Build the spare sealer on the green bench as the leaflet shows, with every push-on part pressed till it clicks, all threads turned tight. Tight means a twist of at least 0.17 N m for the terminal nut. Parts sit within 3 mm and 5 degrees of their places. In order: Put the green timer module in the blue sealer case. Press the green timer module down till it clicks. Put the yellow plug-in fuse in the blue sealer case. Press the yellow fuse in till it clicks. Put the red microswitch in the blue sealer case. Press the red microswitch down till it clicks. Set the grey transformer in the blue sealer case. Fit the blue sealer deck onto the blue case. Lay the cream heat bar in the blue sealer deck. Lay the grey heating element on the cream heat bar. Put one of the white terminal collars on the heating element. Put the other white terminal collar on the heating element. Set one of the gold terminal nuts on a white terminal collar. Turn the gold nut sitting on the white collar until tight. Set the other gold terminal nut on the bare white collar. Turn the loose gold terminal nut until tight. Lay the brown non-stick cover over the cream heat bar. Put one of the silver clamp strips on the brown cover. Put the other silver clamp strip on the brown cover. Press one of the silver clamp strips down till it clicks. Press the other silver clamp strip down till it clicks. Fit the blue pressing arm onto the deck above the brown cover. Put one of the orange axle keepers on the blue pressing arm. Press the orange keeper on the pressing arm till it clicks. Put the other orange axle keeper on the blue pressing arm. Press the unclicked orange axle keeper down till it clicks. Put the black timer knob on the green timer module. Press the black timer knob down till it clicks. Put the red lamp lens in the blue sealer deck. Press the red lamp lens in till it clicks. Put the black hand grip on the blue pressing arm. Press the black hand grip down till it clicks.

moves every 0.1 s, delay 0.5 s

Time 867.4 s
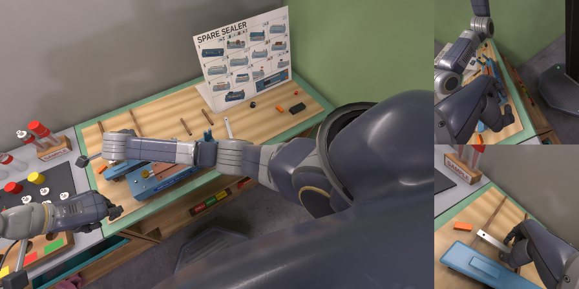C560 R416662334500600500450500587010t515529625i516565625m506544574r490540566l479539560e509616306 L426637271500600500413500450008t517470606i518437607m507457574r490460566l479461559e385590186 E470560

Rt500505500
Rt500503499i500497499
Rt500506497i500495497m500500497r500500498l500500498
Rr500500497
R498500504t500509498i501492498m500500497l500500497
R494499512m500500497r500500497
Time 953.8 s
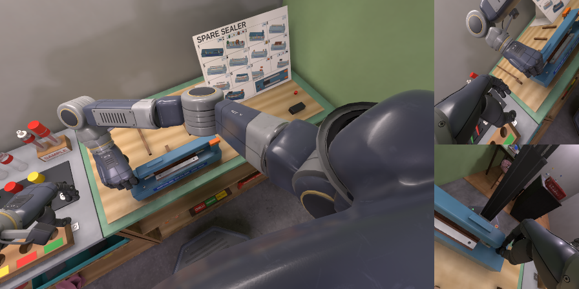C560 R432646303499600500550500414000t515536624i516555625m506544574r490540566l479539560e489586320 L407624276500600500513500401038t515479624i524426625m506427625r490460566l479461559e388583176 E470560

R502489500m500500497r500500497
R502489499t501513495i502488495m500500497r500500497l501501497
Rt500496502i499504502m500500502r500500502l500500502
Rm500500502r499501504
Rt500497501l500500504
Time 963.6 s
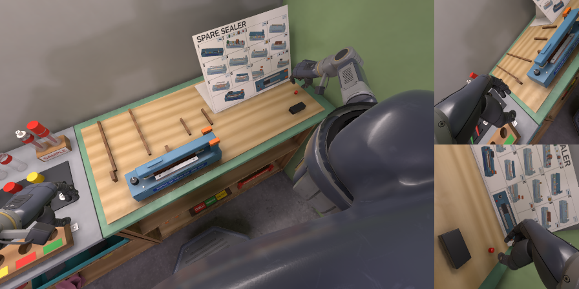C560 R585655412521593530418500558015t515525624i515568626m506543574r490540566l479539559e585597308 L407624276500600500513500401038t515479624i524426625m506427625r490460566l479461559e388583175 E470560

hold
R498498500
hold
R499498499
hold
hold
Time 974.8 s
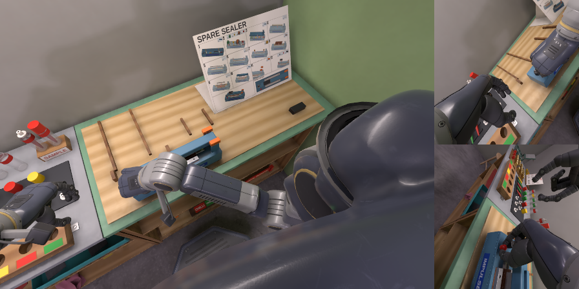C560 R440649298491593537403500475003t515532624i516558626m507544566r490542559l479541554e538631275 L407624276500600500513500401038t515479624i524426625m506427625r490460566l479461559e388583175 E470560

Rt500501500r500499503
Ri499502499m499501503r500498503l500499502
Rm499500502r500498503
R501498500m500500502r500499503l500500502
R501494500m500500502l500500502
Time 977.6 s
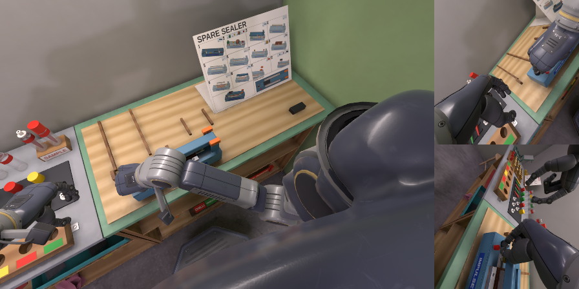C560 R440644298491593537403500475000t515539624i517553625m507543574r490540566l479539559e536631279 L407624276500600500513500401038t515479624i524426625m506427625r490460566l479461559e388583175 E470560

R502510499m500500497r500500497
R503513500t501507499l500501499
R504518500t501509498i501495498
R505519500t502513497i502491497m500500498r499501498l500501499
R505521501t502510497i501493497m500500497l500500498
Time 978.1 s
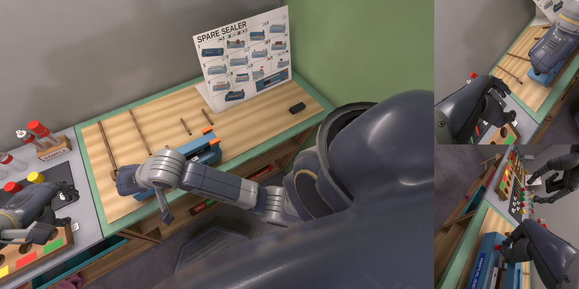C560 R440646298491593537403500475000t515540624i517551625m507543573r490540565l479539558e537631277 L407624276500600500513500401038t515479624i524426625m506427625r490460566l479461559e388583175 E470560

R504521502498500497500
R504519502t503503500i500501501m500500501r500500501l501499501
R502510503m500500504r500499503l501499503
R500500505t506511497i501492497m500500502r500500501l501500501
R499492505
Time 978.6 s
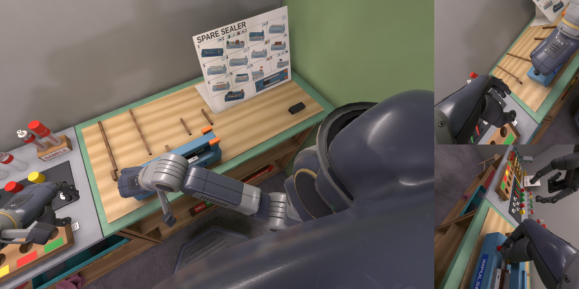C560 R439648298488592538403498475000t513539625i517549625m507543570r490541562l479540556e538631274 L407624276500600500513500401038t515479624i524426625m506427625r490460566l479461559e388583176 E470560

R500488504t504503499i500501500
R501490501m500500502r500500502l500500501
Rm500500503r500499503l500499502
Rl500499503
Rm500500502r500500502
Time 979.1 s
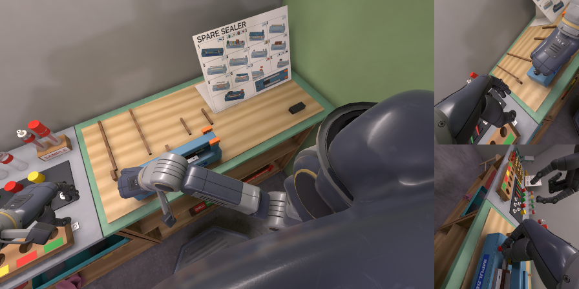C560 R440648298490592537403500475000t511540625i517550625m507543571r490540563l479539557e538631276 L407624276500600500513500401038t515479624i524426625m506427625r490460566l479461559e388583176 E470560

hold
Rr500500501
Rm500500501
hold
hold
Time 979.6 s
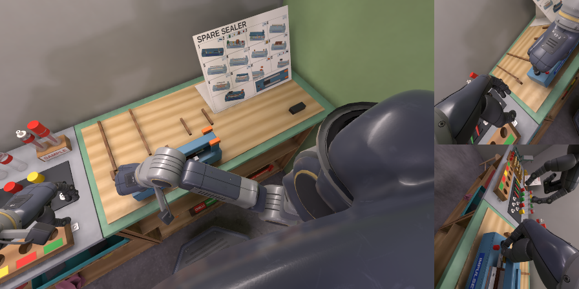C560 R440644298491593536403500475000t512539625i517549625m507543572r490540564l479539558e536631279 L407624276500600500513500401038t515479624i524426625m506427625r490460566l479461559e388583175 E470560

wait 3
Ri500503501
hold
hold
Rt503505499i500499500
Rt502506499i500497499m500500498r500500499l500501499
Rm500500497r500500498l500501498
Rt503506498m500500497r500500497
Rt503505498m500500497l501500498
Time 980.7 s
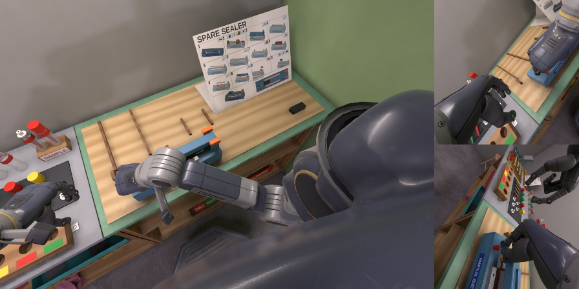C560 R440644298491593536403500475000t512539625i517550625m507543574r490540566l479539559e536631278 L407624276500600500513500401038t515479624i524426625m506427625r490460566l479461559e388583175 E470560

Rr500501498
Rm500500498l501500498
R506498491500501500500t502502499i500500499l500500499
R513497478499504500500t502490500i499511501m500500502r500500501l500500501
R525496471498507500500t502479500i499522501m500500504r500500502l500499503
R537495472497511500500t502477500i499524500m500500505
R545496485496513500500t500484500m500500502r500500502l500500502e527489430
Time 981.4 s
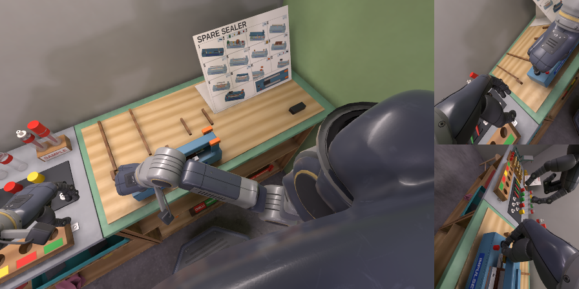C560 R440644298491593536403500475000t512541624i517551626m507543570r490541562l479540556e536631278 L407624276500600500513500401038t515479624i524426625m506427625r490460566l479461559e388583175 E470560

R549497502496513499500t500493500i499507499m500500501r500500502l500500502e525481431
R549499516496513499500e518478443
R547500525496513499500i499499500r500499501
R546500529497512500500t501501500i500499500
R545500530497512500500
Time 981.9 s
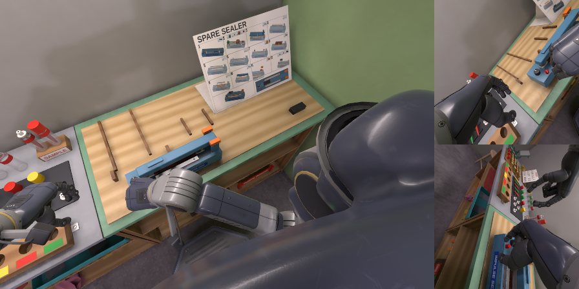C560 R452643286495594533401499488021t514521624i516572626m507543573r490541564l479539558e544631262 L407624276500600500513500401038t515479624i524426625m506427625r490460566l479461559e388583175 E470560

R545500530497512500500i500499500
R545500530497511500500t500501500
R546500529497511500500e481500495
R546500529497512500500e477505502
R545500529497512501500e477510512
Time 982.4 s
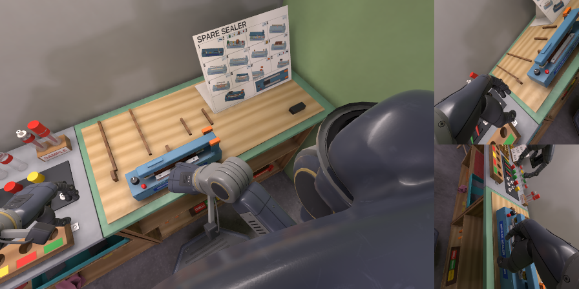C560 R478642297503596527401499512026t515518624i515575625m507543574r490540566l478539560e552621233 L407624276500600500513500401038t515479624i524426625m506427625r490460566l479461559e388583175 E470560

R545500530497512501500e479514522
R546500530497512501500e481516529
R546500529497512501500e484516535
R545500529497512501500
R545500529497512501500
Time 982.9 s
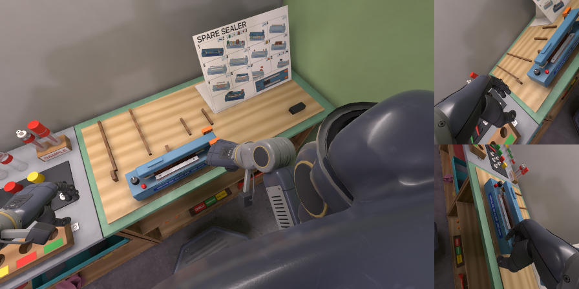C560 R503642313507598520406500534025t515519624i515575625m507543574r490540566l478539560e544619228 L407624276500600500513500401038t515479624i524426625m506427625r490460566l479461559e388583175 E470560

R546500529497511502500
R546500529497511502500
R545500529497512501500
R545500529497512501500
R544501530498511502500
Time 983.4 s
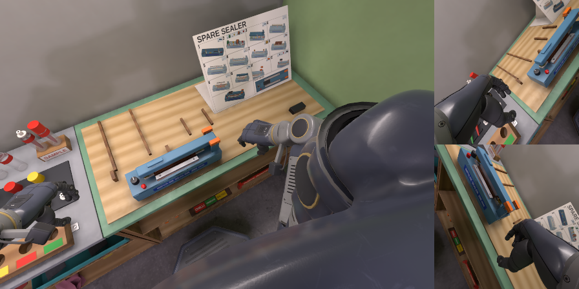C560 R527642329507599512416500554025t515519624i515575625m507543574r490540566l478539560e535628245 L407624276500600500513500401038t515479624i524426625m506427625r490460566l479461559e388583175 E470560

R542502531498510502500
R538505532498510501500
R534508534499509501500
R530510535500507501500
R525512536500506501500
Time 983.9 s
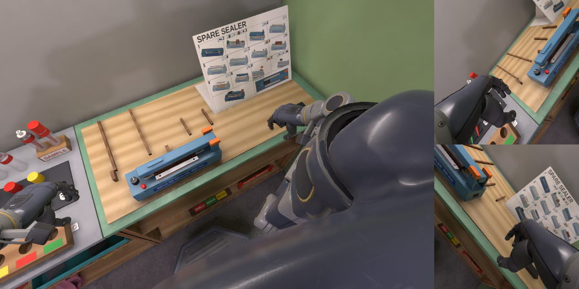C560 R552642345505600505429500571025t515519624i515575625m507543574r490540566l478539560e534632271 L407624276500600500513500401038t515479624i524426625m506427625r490460566l479461559e388583175 E470560

R521514536499505500500
R518515536500504500500
R517516536500504500500
R515517536500504500500
R513515532500503500500
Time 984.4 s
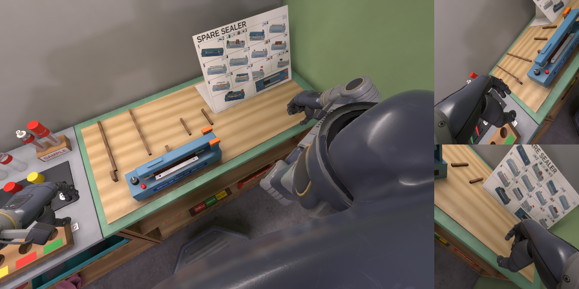C560 R571646363501600502442499581025t515519624i515575625m507543574r490540566l478539560e540627293 L407624276500600500513500401038t515479624i524426625m506427625r490460566l479461559e388583175 E470560

R511513528501503499500
R507509519501502499500
hold
R500500500
hold
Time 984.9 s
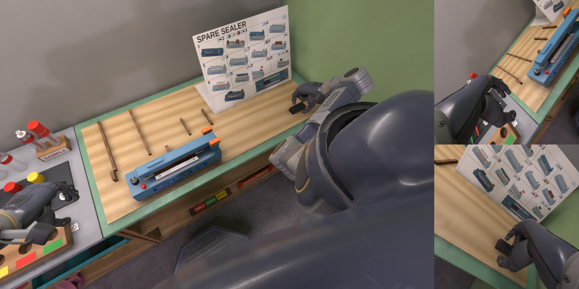C560 R580655383499600499448500585025t515519624i515575625m507543574r490540566l478539560e547620307 L407624276500600500513500401038t515479624i524426625m506427625r490460566l479461559e388583175 E470560

hold
hold
hold
R499499499
hold
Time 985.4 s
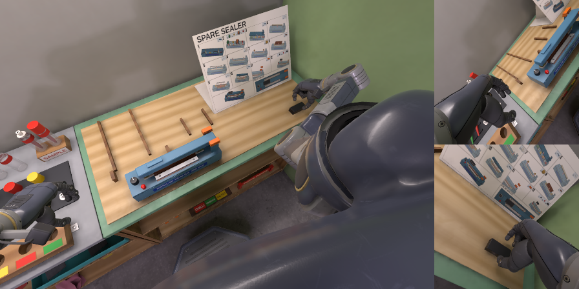C560 R583658390500600500450500586025t515519624i515575625m507543574r490540566l478539560e550616312 L407624276500600500513500401038t515479624i524426625m506427625r490460566l479461559e388583175 E470560

hold
R500501499
R501507498
R501514498
R501514499500501500500
R500510499
hold
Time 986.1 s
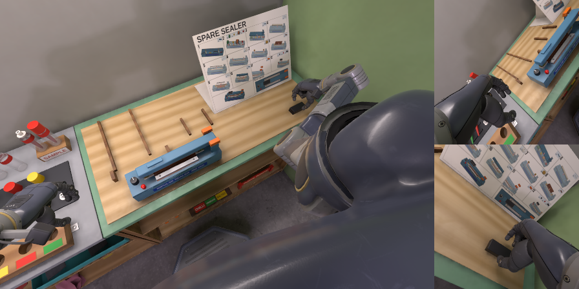C560 R582658390500600500450500586025t515519624i515575625m507543574r490540566l478539560e550616312 L407624276500600500513500401038t515479624i524426625m506427625r490460566l479461559e388583175 E470560

hold
hold
Rt500504500i500495500
hold
Rt500504500i500495500
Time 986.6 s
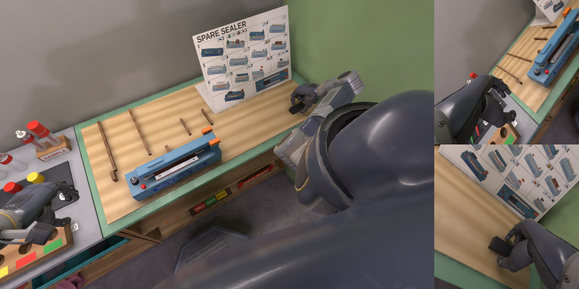C560 R583664389500600500450500587025t515519624i515575625m507543574r490540566l478539560e549617311 L407624276500600500513500401038t515479624i524426625m506427625r490460566l479461559e388583175 E470560

Rt500504500i500495500
Rt500504500i500495500
Rt500504500i500495500
Rt500504500i500495500
Rt500502499i500496499l501500499
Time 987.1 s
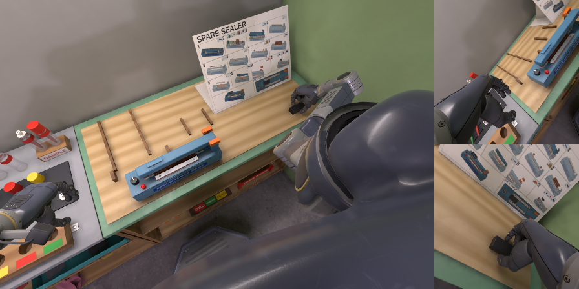C560 R583664389500600500450500587020t515522624i515571625m507543574r490540566l478539560e549617311 L407624276500600500513500401038t515479624i524426625m506427625r490460566l479461559e388583175 E470560

Rt500507499i501492498m500500498r500501498l501501498
Rt501510498i502490497m500500497r500500497l501500497
R500495499t501510498m500500497r500500497
R500485499t501511497i501490497m500500497r500500497l500500497
R493476495m500500497r500500497
R481470488m500500497r500500497l501501498
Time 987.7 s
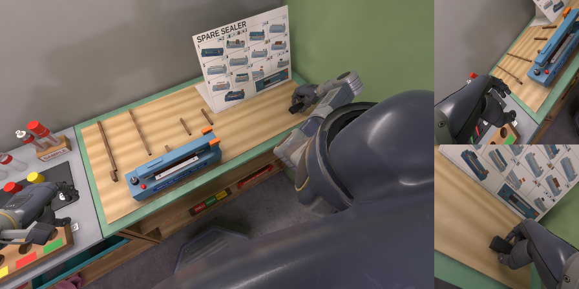C560 R583664389500600500450500587014t515525625i515566626m507543574r490540566l479539560e549617311 L407624276500600500513500401038t515479624i524426625m506427625r490460566l479461559e388583175 E470560

R471469482m500500497r500500497l501501498
R466468479
R463469478m500500497r500501497l500500498
R463469478
R463470478m500500497l500500498
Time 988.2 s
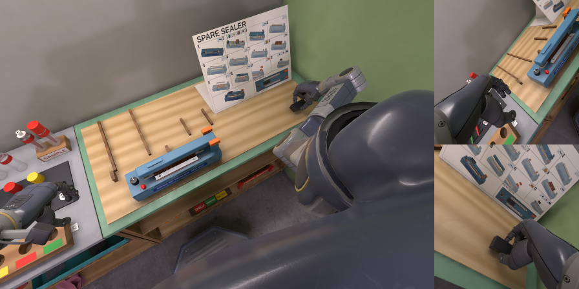C560 R581658389500600500450500587013t515526624i515565625m507543569r490540561l479539556e548617310 L407624276500600500513500401038t515479624i524426625m506427625r490460566l479461559e388583175 E470560

R462471477
R461473476m500501498r499501499l500501499
R460476476
R458480475
R457485474r500502499l500501499
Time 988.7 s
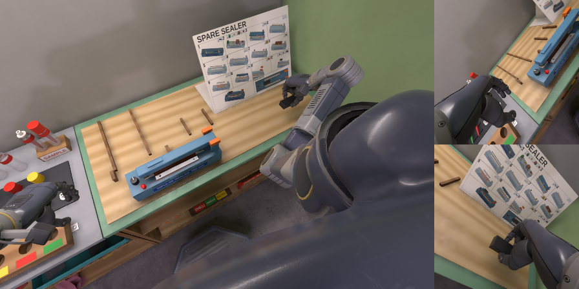C560 R563642378501600500451500587013t515526624i515565625m507544565r491541558l479540553e539624302 L407624276500600500513500401038t515479624i524426625m506427625r490460566l479461559e388583175 E470560

R456490474
R456494474
R456496474
R456498473
R455500473
